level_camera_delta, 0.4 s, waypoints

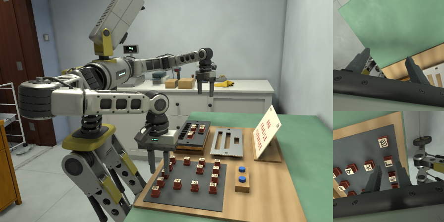R -38 378 681, 0 100 0, -96 0 27, 32. L 198 295 1337, 0 100 0, 56 0 -83, 80. Base. Camera 448, -1 28 96, 100 5 0

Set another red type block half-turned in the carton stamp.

R501532501500500500500 B500500500
